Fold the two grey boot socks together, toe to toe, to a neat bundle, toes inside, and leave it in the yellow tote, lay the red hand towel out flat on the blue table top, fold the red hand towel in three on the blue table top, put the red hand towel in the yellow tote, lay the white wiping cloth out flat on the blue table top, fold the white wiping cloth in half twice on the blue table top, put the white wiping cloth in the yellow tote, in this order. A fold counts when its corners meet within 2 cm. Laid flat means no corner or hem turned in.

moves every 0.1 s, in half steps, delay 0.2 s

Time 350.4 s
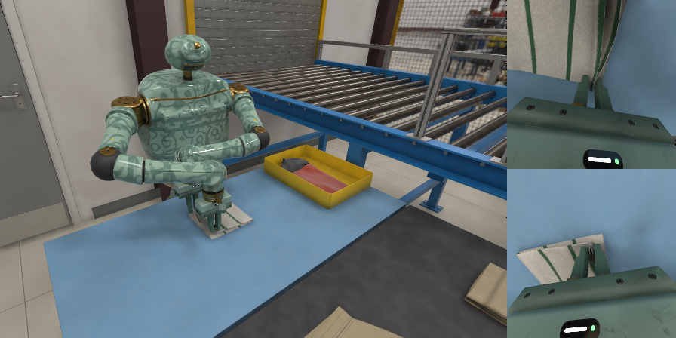C528 R474660441500600500421500439013e403593428 L450661468500600500421500439013e509603510

R488496490500500500506 L488496492500500500506
R486496488 L485496490
R488498490 L488496490
R492498494 L492498494
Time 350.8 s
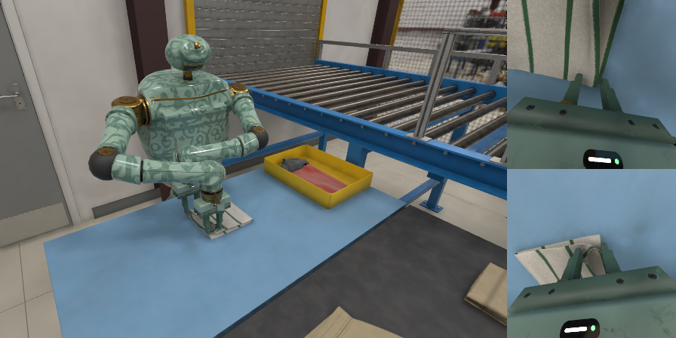C528 R472660440500600500421500439034e402593428 L448661467501600500421500438034e507603509

hold
hold
hold
R503478503 L515468513
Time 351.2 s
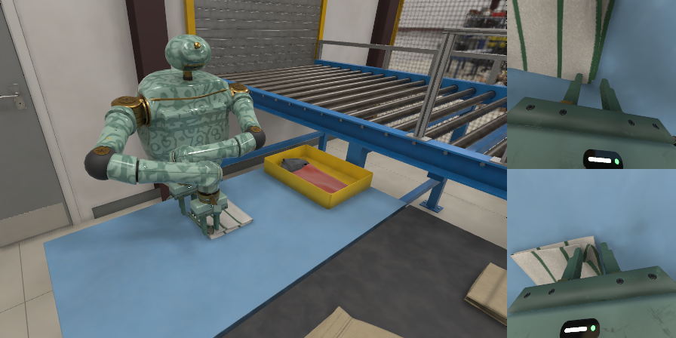C528 R470660438500600500421500439034e400593427 L446661466501600500421500438034e505602508

R505462506 L534440528500500500504
R504470507 L566454551
L591482571501500501503
R499498501 L602492580501498501500
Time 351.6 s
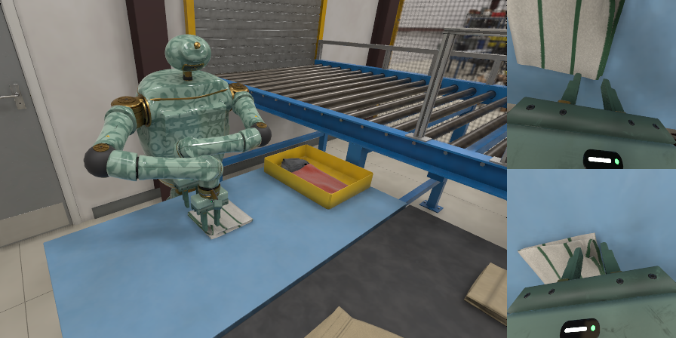C528 R471655439500600500421500439034e400590427 L452653470500600499421500438038e510599509

R499498501 L603494582500498500503e605504578
R499496501 L603494585e597502587
R499496501 L600496582503500500500
L588496571
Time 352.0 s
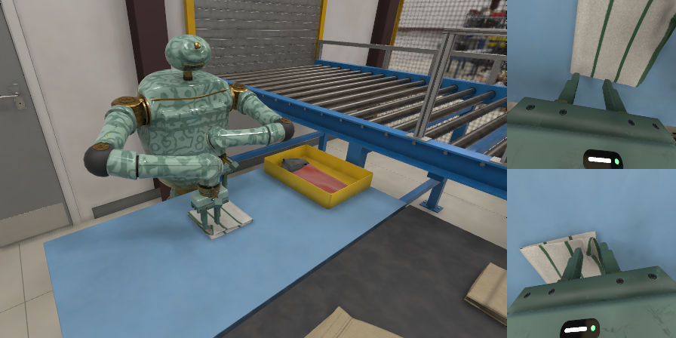C528 R471654439500600500421500439034e400590427 L474651487500600498422498438044e533598523

R499498501 L569496556
L538496533
L514498512501498499503
hold
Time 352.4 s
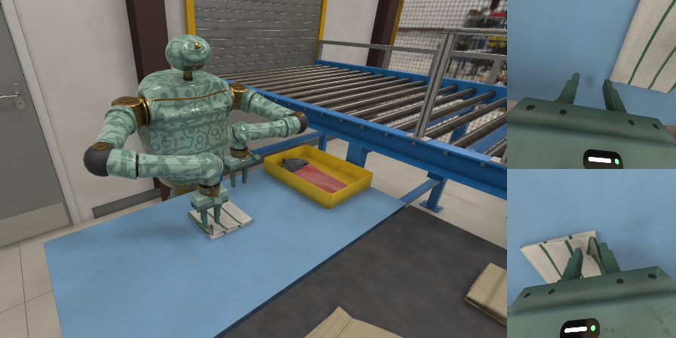C528 R471654439500600500421500439034e400590427 L491650501499600499422499438044e550597542

hold
hold
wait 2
R491500519
R483502538499500499500
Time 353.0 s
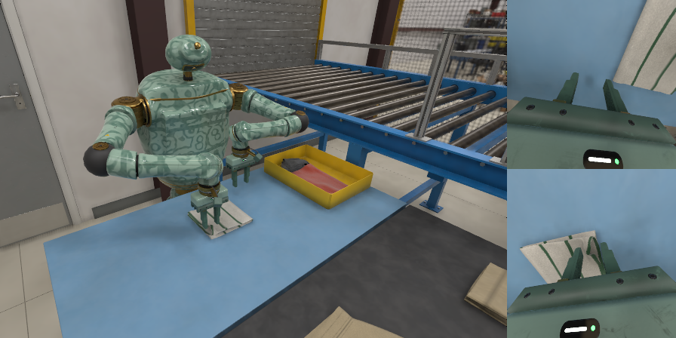C528 R471654439500600500421500439034e400589427 L492650501500600499422499437047e551596544

R480514540
R480526532
R482532516
R486530499
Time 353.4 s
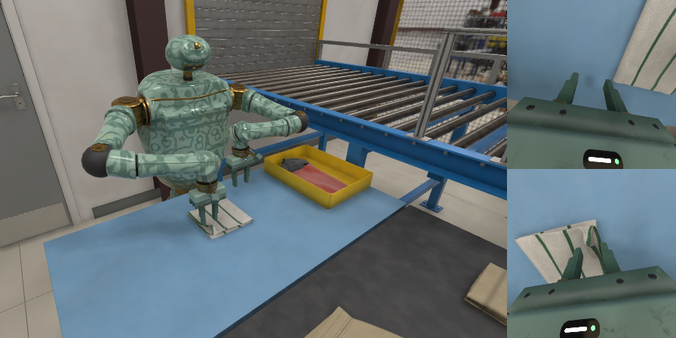C528 R468655445501600499421500439034e399591427 L492650501500600499422499437047e551596544

R491518484
R494506473
R496502469
R498500469
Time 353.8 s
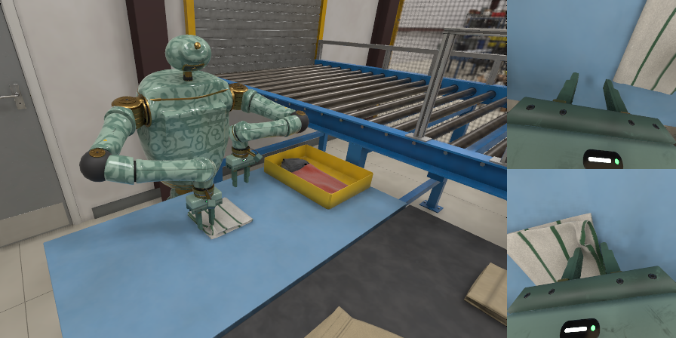C528 R465661445500600500421500439034e396594427 L492650501500600499422499437047e551596544

R503500470
R507500472
R509500478
R509500483
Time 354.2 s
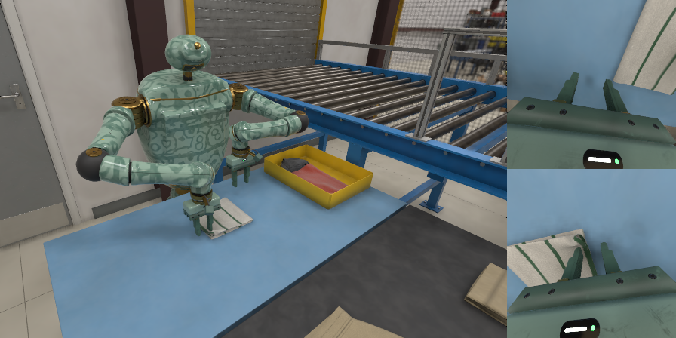C528 R465662438500600500421500439034e394594427 L492650501500600499422499437047e551596544

R505498490
hold
hold
hold
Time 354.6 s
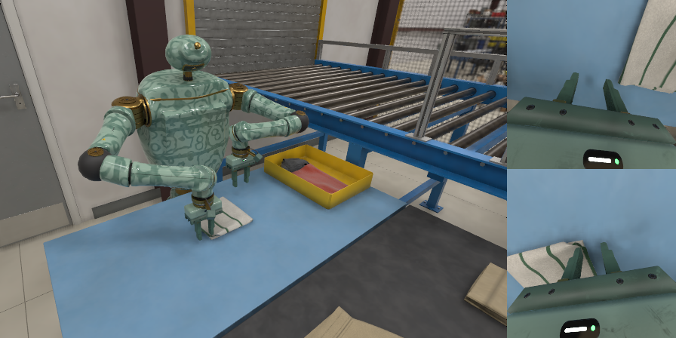C528 R466662434500600500421500439034e396593427 L492650501500600499422499437047e551596544

R500500500
R500504500
R499508501
R499508501
R499506501
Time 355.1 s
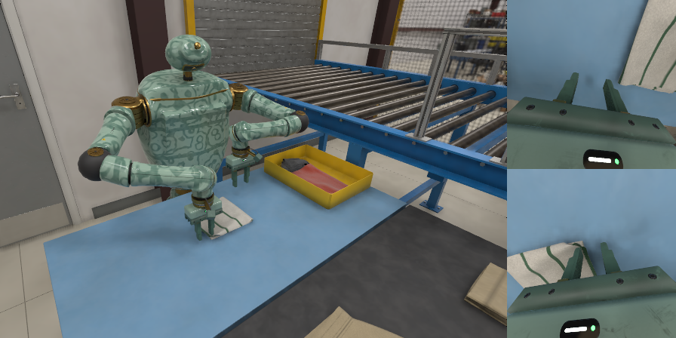C528 R466662434500600500421500439034e396594427 L492650501500600499422499437047e551596544

R500504503
R499504501
hold
hold
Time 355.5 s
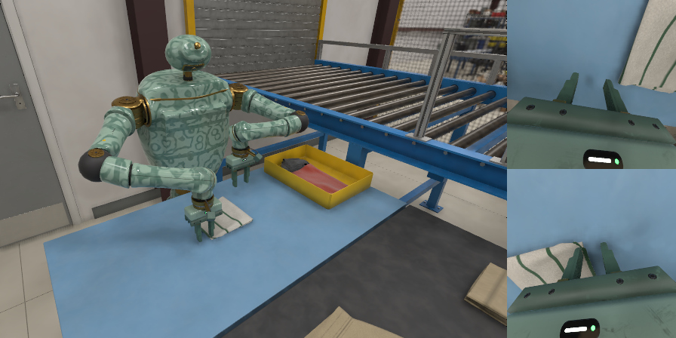C528 R466664434501600500421500439033e396594427 L492650501500600499422499437047e551596544

hold
R500482503
R500462506
R505452514
R509454524
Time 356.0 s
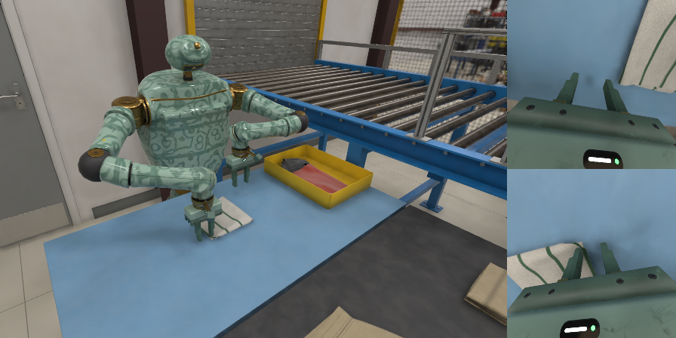C528 R466662435501600500421500439034e396594427 L492650501500600499422499437047e551596544

R508472517
hold
hold
R499498501
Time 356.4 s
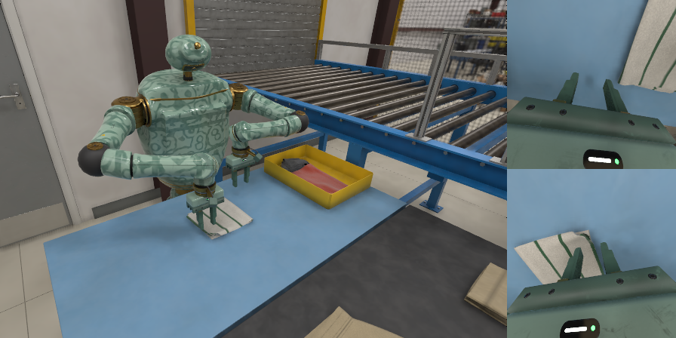C528 R468654438501600499421500439034e397589427 L492650501500600499422499437047e551596544

R497498506 L500500497
R481500523 L512498472
R463502545 L526498446
R451504559 L535498426
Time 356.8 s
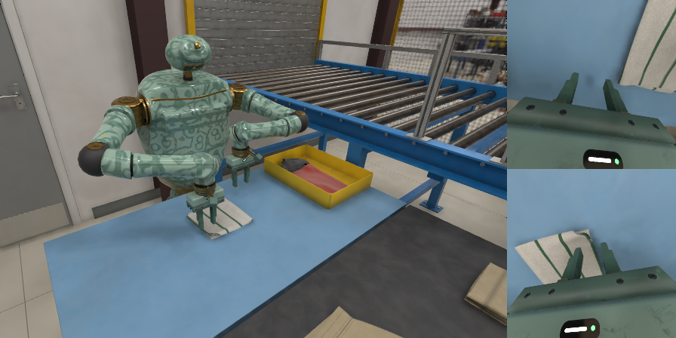C528 R468653438501600500421500439034e397589427 L492650501500600499422499437047e551596544

R445504567 L541498418
R444502569501500501500 L543498414
R444502569 L541498415
R451504559 L535498426
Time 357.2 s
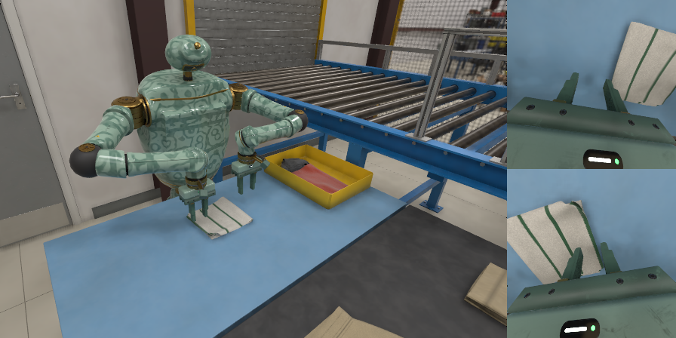C528 R458654451501600499421500439034e390591426 L500650486500600500422500437047e549594539

R463502548 L528496442
R479500528 L517498468
R493500510 L505498490
hold
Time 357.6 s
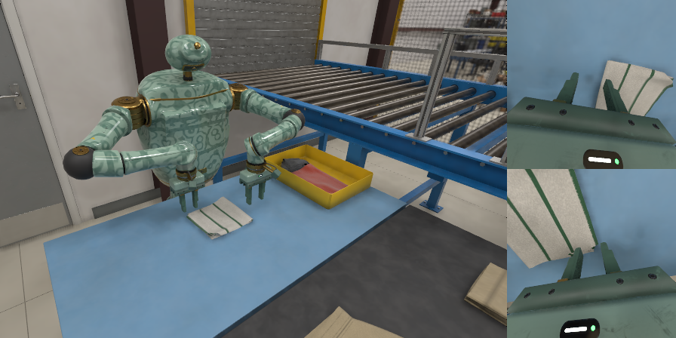C528 R448655463500600499421500439034e386593427 L508650470500600500422500437047e544591532

hold
R511496512500466500503 L500500500500500500500
R523494522500432500504
R530492529501412501500 L500500503
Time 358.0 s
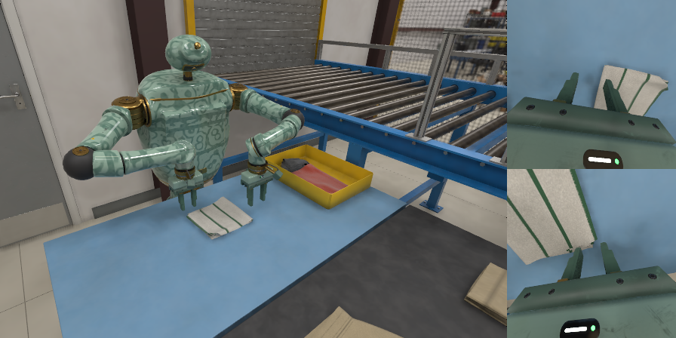C528 R447655465500600500421500439034e386593427 L508650468500600499422500437047e544591531

R535492535501400501500
R544494541500396500500
R551500549500398500500
R565508565501402499503
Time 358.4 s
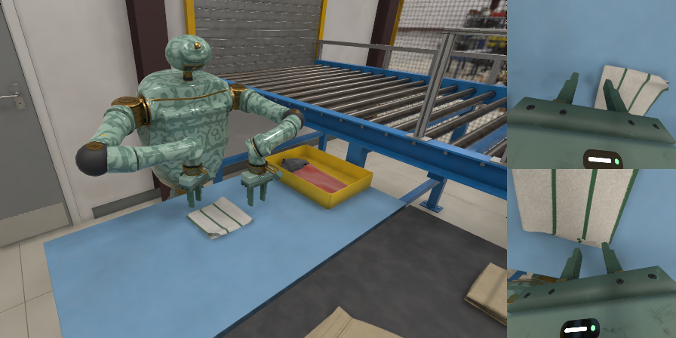C528 R453654471499600500474500404038e398588426 L508650468500600500422500437047e544591531

R576514574501408499500
R559526560500432500500
R535532538500462500500
R516530518501484499500
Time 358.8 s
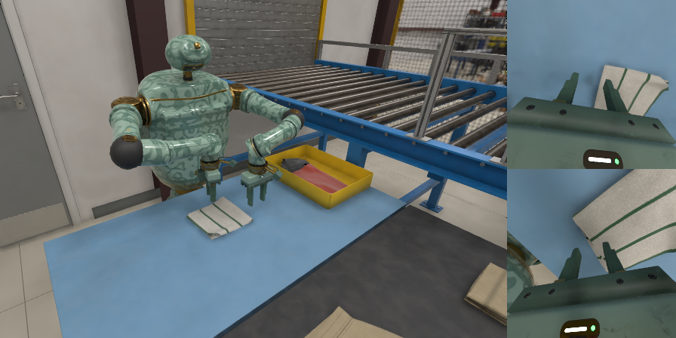C528 R468655484499600500548500412041e421585432 L508650468500600500422500437047e544591531

R505524506
R504512504501500499500
R505502506
R507498507
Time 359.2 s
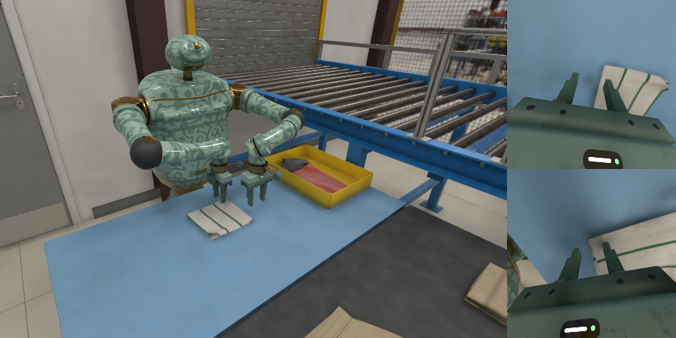C528 R473662489499600500563500422041e428588436 L508650468500600500422500437047e544591531

R507500507
R507500507
R505498506
R503498503
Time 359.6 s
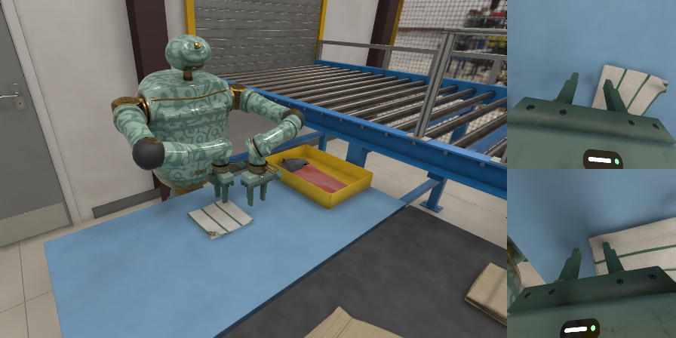C528 R474662491499600500563501422041e430589437 L508650468500600500422500437047e544591531

hold
hold
R499488501 L490506490
R500478500499500499500 L480514478
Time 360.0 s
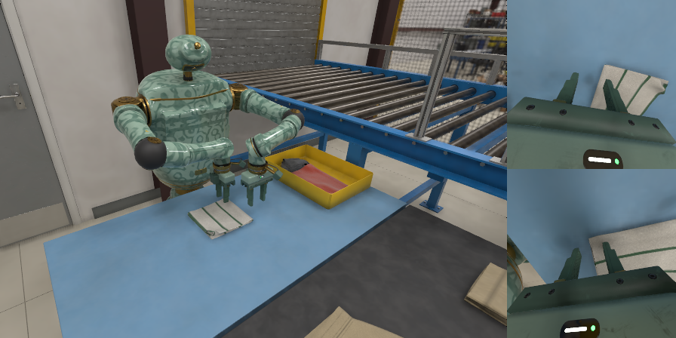C528 R475662491499600500563501422041e430589438 L508650468500600500422500437047e544591531

R499480493496500496500 L474520475497500506500
R501486486490500493500 L473524476494500508500
R501490486489500491500 L477522481491500508500
R499494487490500493500 L484518485493500507500
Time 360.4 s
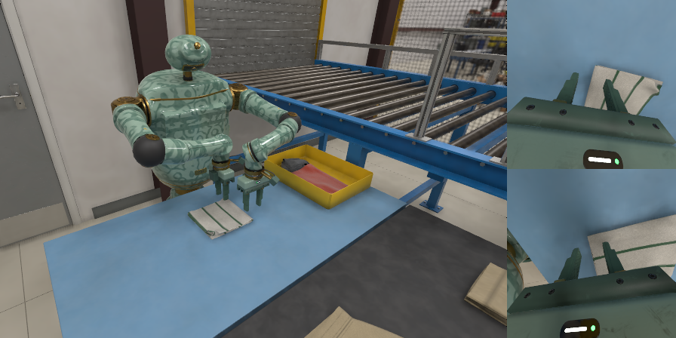C528 R475659490502600498562497422041e430586437 L504654464497600499422497437047e541594528

R500496492493500495500 L490510493496502504500
hold
hold
R499500501
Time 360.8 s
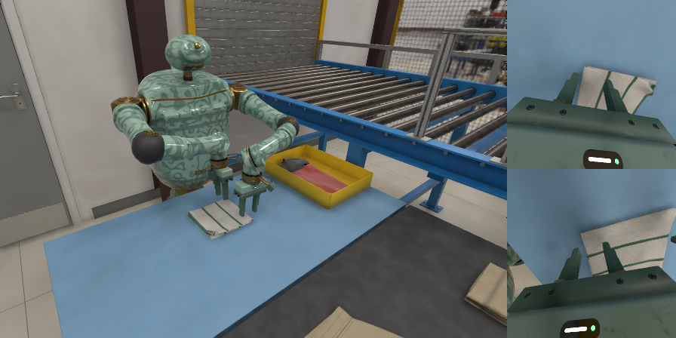C528 R476658488507599492562489423041e430584437 L501657461493600495422491438047e539598528

R499504501 L499504501
R499522501 L500526500500498500500
R500540503 L501548499
R500540503 L500546500
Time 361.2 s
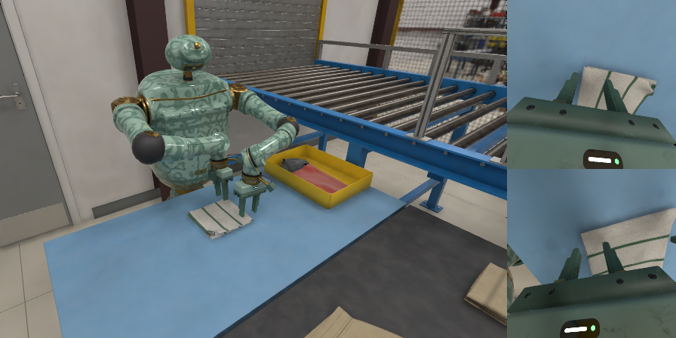C528 R475659488507599492562489423041e430584437 L501658461493600494422491438047e539598528

R500528503 L500532503
R499520501 L501520501499500501500
R500516500 L500518500
R500510500 L499514501
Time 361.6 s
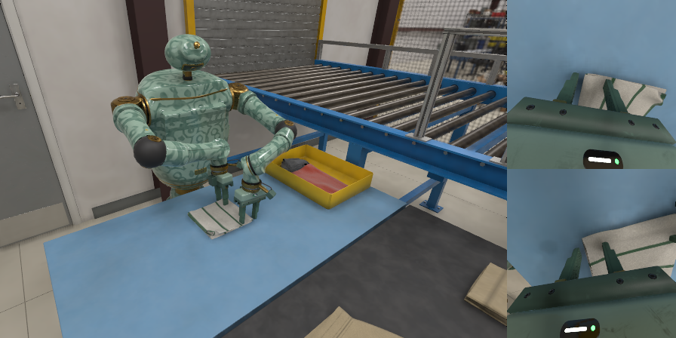C528 R475664488507599492562489422039e430588438 L501665461494600494423491437047e537602528

R499508499499500499491 L499510501500500503487
R500506497 L497508500
R505506493497500497482 L493506495496500504478
R509504489496500496500 L489506494495500507500
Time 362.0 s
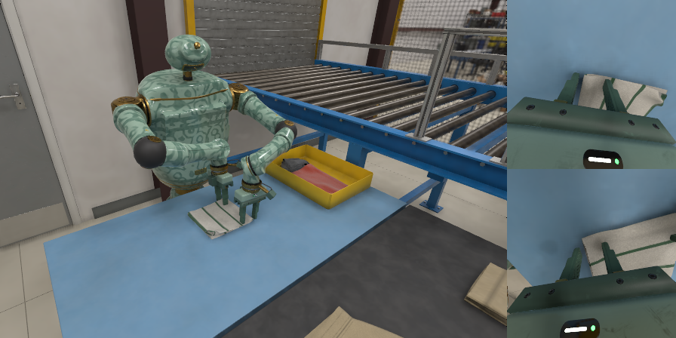C528 R475664489506599492562490423031e430588438 L502665461494600495423492437035e537602528

R506504489492500494490 L493506495494500508490
R509504489492500494490 L490506493494500508490
R506506492496500496493 L490506493494500505492
R505506490497500497493 L489506491497500503492
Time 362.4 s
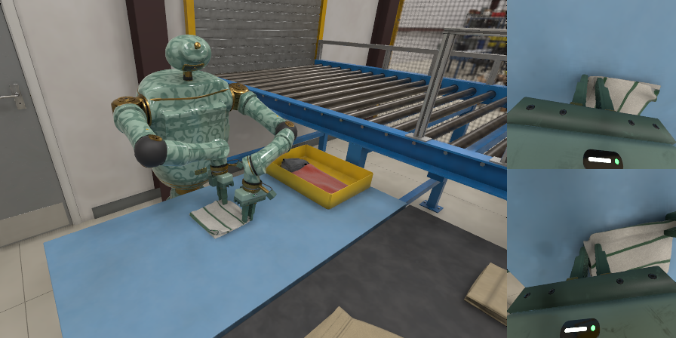C528 R477664487510599488562484423013e431587438 L500665461490599492423487437016e538603529

R502506490 L492506494499500501495
R502506493 L496506496499500501495
hold
hold
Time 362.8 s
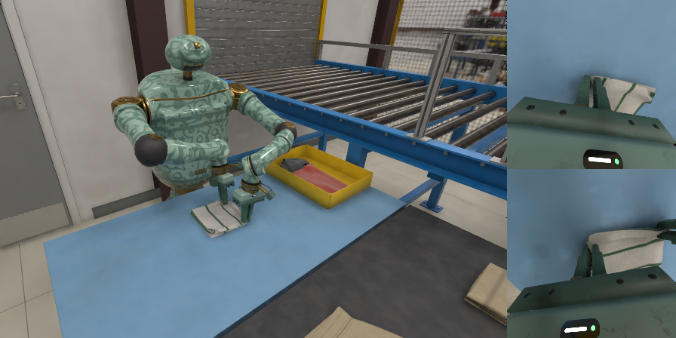C528 R478664485512598486562482423005e431587438 L499665459488599490423484438008e537604529

R500506497501500501490
hold
R499506499
hold
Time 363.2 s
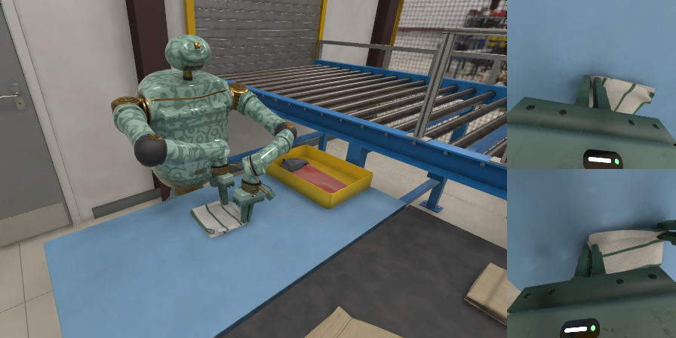C528 R478664485511598487562482423004e431587438 L498665459488599490424484438008e537605529

hold
R488478490 L488478492501500499500
R477448481 L477448484
R474432478 L472432479
R477436484 L477436484
R486462491499500501500 L486460491
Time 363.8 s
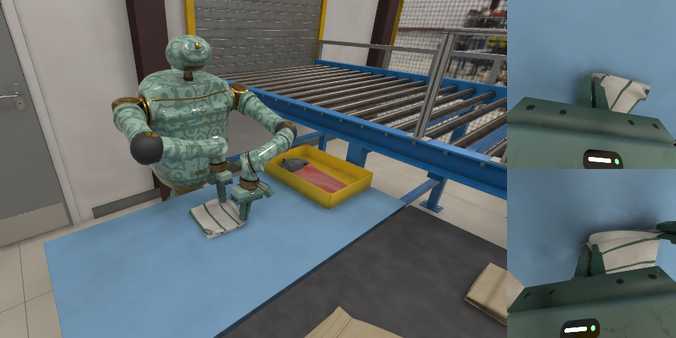C528 R476659483511598487562483423004e428583435 L496660457488599490423484438004e536601526

L494488497500500500490
R500498500
hold
hold
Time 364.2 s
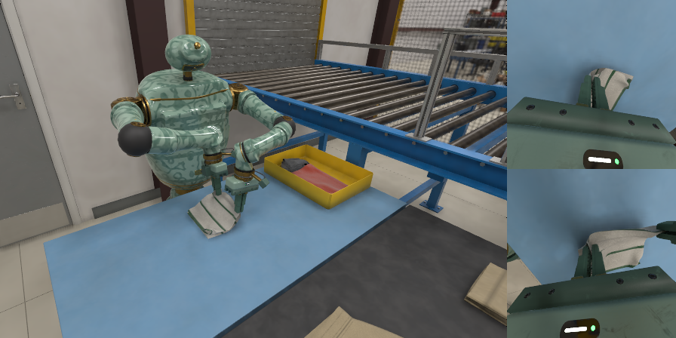C528 R472650481511598486562483423004e423576433 L493651455488599490424485437004e535596523

hold
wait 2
R496490496 L496488496
R489476488500498500500 L490474490
R481458479500496500500 L484458482497496500500
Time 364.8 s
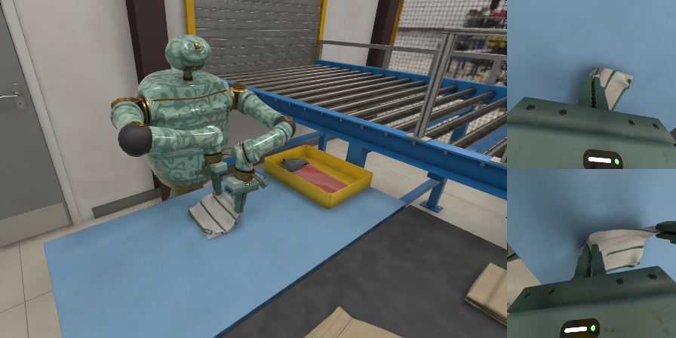C528 R472650481511598486562483423004e423576433 L493651455488599490424485437004e535596523

R474444472500494500500 L478442477496494498500
R473428459499492501500 L479424468496492498500
R475416447500488503500 L482412460494486500500
R484410439500482503500 L496408455492482500500
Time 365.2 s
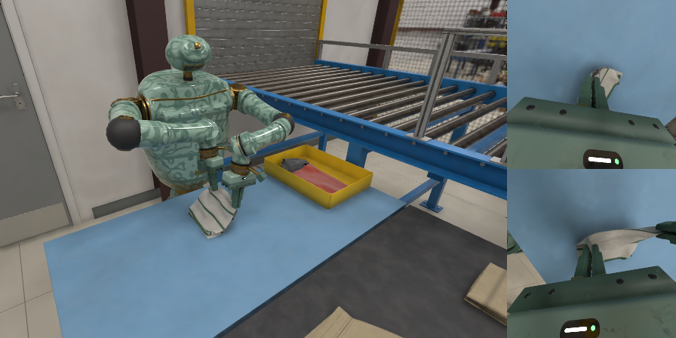C528 R469641476512598487564482425004e416570431 L490642451489599488425484436004e532591519

R497412429497478503500 L512410451489476497500
R516418423497472503500 L535416449487470498500
R533426418498468504500 L553426448483466499500
R549438414498464504500 L571440450482462501500
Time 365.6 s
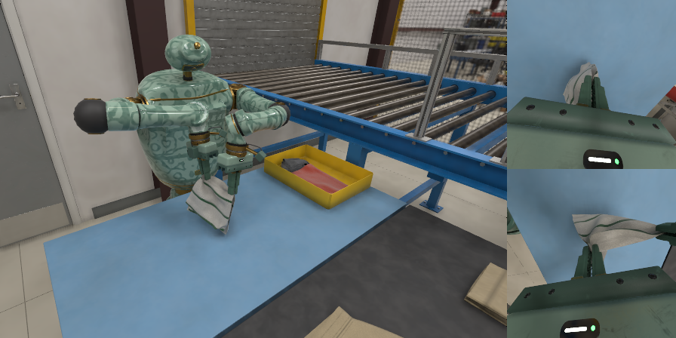C528 R465622462513598488574482435004e399558429 L489622441492598482435481427004e526579514

R561452413497460503500 L584450452480460502500
R574462412496458501500 L591460454479460503500
R581472414494458500500 L595472458477460505500
R584480420494458500500 L596480463476460506500
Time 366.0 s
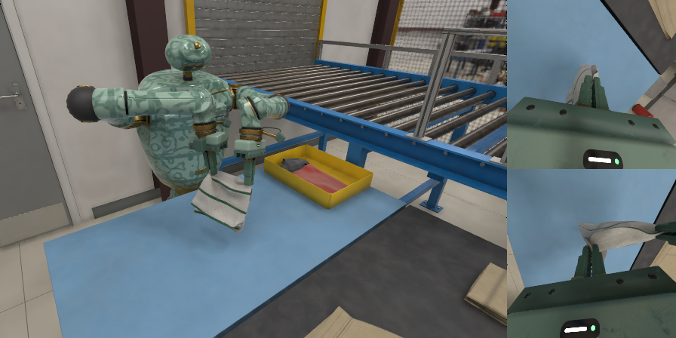C528 R475608443513599491589485457004e398552431 L504608429498595468458470414004e526572514

R581488428494462500500 L590486468479464506500e510518505
R569492442494468500500 L576492473481472506500
R556494454494474500500 L560496480486478505500
R539498469496482498500 L541498489490484504500
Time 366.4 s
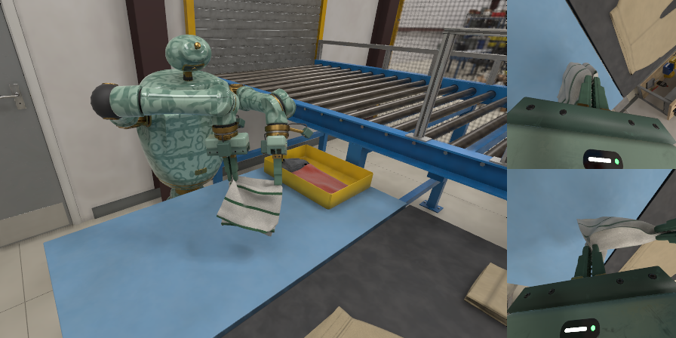C528 R493603425515599494598484487004e413551435 L525603421505589454485455412004e528573516

R525500483497490500500 L526498492493490501500
R512500492 L513498496496494501500
hold
L499498501
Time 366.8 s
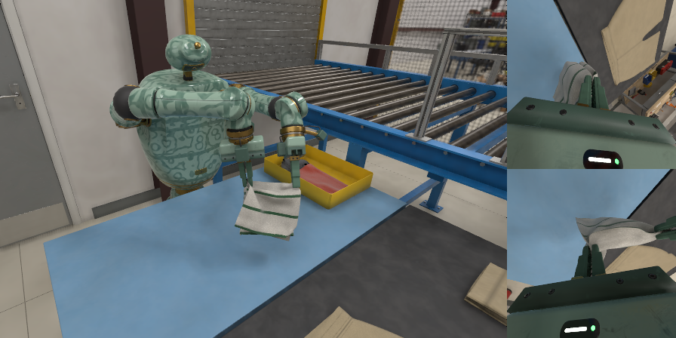C528 R502602418516599494599484501004e423553439 L535603417508585448498448415004e528575516

hold
R499500501500498500500
hold
B500501505
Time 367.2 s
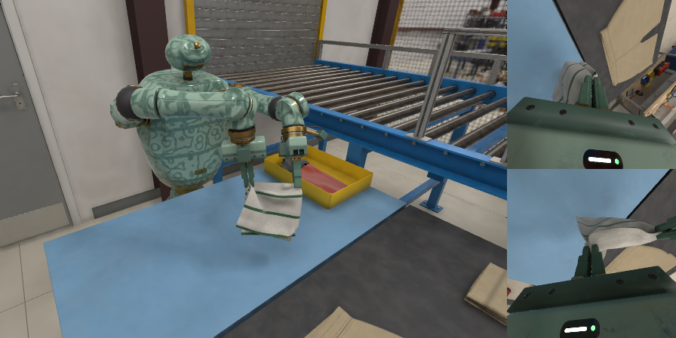C528 R503602417516599493599484502004e424553439 L536603417509585447499447415004e528575516

B501502515
B502503528
B502504540
B502506550
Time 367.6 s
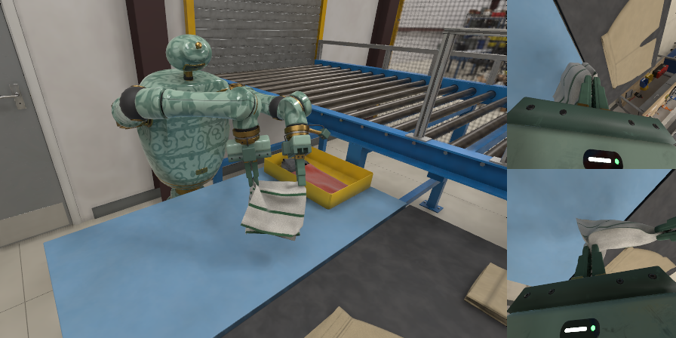C528 R507602420516598494599484505004e427553439 L540603421510585448502447415004e530575518

B503507558
B503508565
B503508571
B504508574
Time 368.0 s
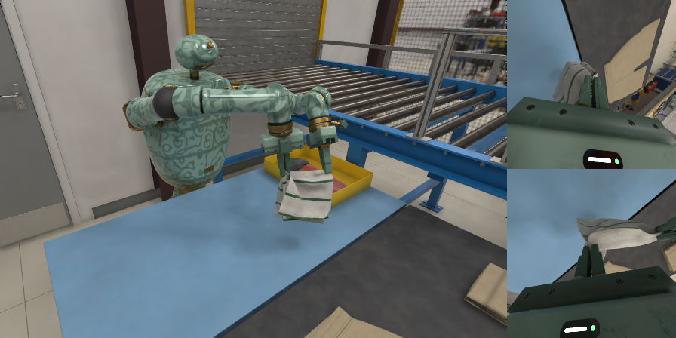C528 R532602437517599497596484521004e447553442 L564603443519585450516447417004e537575535

B504509574
B503509572
B503508569
B503508563
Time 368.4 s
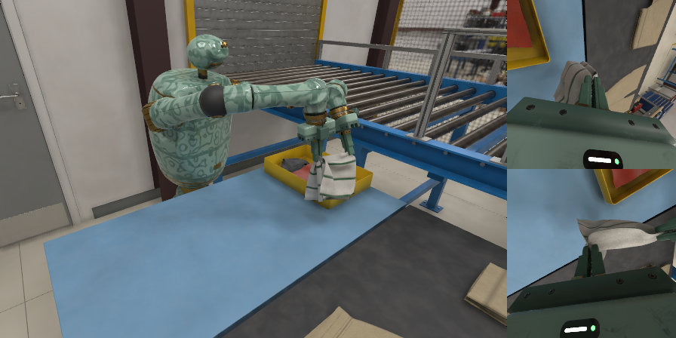C528 R561602466517599501589484543004e477553452 L591603479529585455534447422004e543575563

B503507553
B503505544
B502503533
B501502521
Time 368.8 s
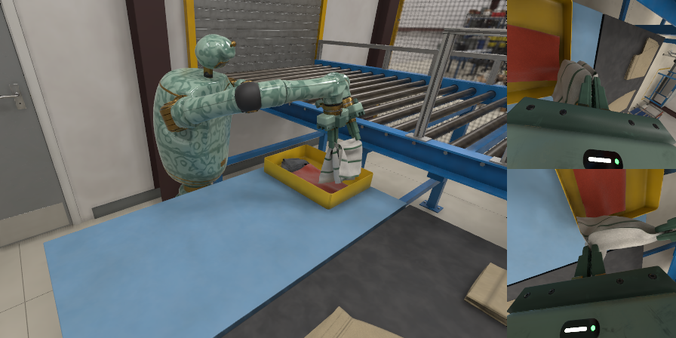C528 R579602494517599503580485558004e500553465 L606603513537584461548447430004e544575587

hold
hold
hold
hold
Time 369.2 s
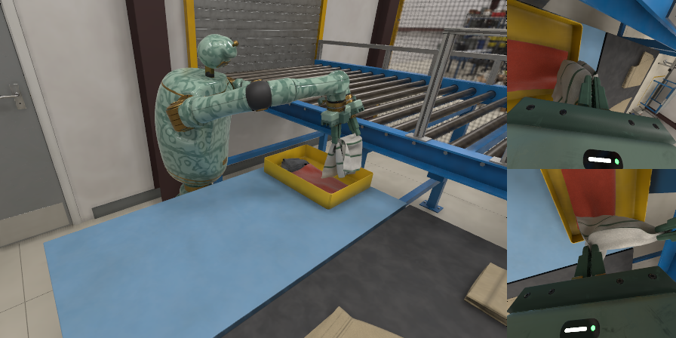C528 R583602502517599504577484562004e507553471 L609603522539584463551447433004e543575596

hold
hold
hold
hold
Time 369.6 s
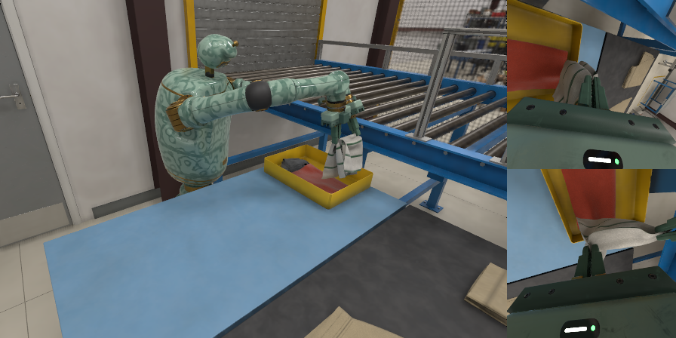C528 R583602502517599505577484562004e507553471 L609603522539585464551447432004e543575596

hold
hold
hold
R500512497 L500512497
